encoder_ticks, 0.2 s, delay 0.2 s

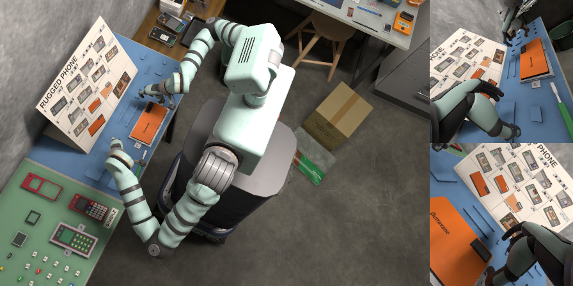R joints 46 37 -72 124 47 -108 117, 370 -59 859, 1 0 -100, 99 11 1, 38, tips 12 6 98, 14 75 99, 6 36 60. L joints 9 48 -18 125 -149 81 148, 372 207 886, 0 -1 -100, -65 76 0, 60, tips 12 -3 104, 18 -76 106, 4 -75 105. Torso joints 294. Base. Camera 80 625 2297, -1 -40 -92, -91 -38 17
2569,2471,1225,3457,2583,816,3384,38,12,6,98,14,75,99,6,36,60,2152,2589,1847,3472,357,2972,3728,60,12,-3,104,18,-76,106,4,-75,105,294,0,0,2048

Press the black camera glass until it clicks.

2623,2811,1231,3573,2609,1313,2886,43,13,2,97,13,77,98,6,37,61,2136,2629,1893,3506,395,2994,3723,60,12,-3,104,18,-75,105,4,-76,105,295,0,0,2048
